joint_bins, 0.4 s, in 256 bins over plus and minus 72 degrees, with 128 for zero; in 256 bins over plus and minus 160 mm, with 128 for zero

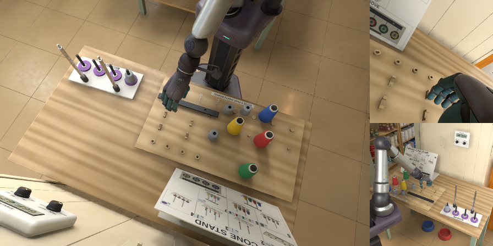R joints -43 29 -30 121 115 6 -100, 501 127 127, 0 -1 -100, 99 11 0, 51, tips 15 13 124, 22 79 125, 4 80 125, -12 80 122, -28 82 110. Torso joints 754. Base. Camera 764 361 871, -27 -20 -94, -65 76 2

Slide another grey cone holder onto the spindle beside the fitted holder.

120 135 140 117 140 122 119 136 128 128 128 128 128 128 128 128 128 128 128 128 128 128 128 128 128 128 128
